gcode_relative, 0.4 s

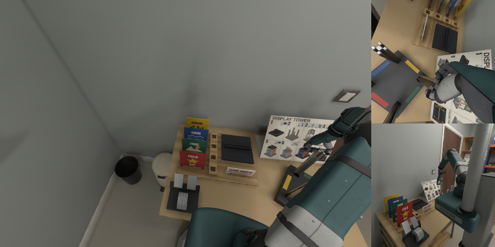R 561 -329 275, -23 -56 -80, 30 74 -60, 17, tips 17 39 122, 23 69 93, 5 72 98. Base. Head 18 50. Camera 14 196 937, 61 20 -77, 30 -95 0

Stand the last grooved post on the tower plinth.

G91 G1 X-0.7 Y-3.4 Z-5.2 A0.2 B0.0 C0.2 S1.9
